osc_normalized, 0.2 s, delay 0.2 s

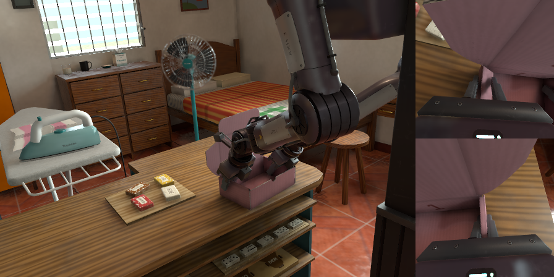R 410 -69 20, 60 7 -80, 12 -99 0, 9. L 390 133 50, 52 -2 -85, 13 -98 11, 28. Base. Camera -380 659 553, 80 -48 -35, -54 -84 -9

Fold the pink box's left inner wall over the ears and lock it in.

[0.000, -0.003, 0.000, 0.000, 0.000, 0.000, 1.00, -0.003, 0.000, -0.004, 0.019, -0.008, 0.003, 0.50, 0.000, 0.000, 0.000]
